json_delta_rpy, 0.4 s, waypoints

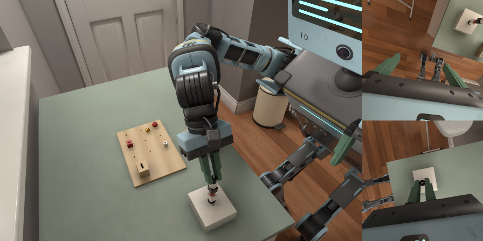R 573 -3 150, 2 42 -91, 100 -5 0, 13. L 420 206 278, 0 0 -100, 0 -100 0, 110. Base. Camera 778 251 617, -34 -66 -67, -88 48 -3

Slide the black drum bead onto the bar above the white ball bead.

{"right": {"position": {"x": 0.2, "y": 0.0, "z": -1.7}, "grip": 0.23}, "left": {"position": {"x": -0.1, "y": -0.1, "z": 0.0}}, "base": {"forward": -0.1, "left": 0.0, "turn_left": 0.0}}
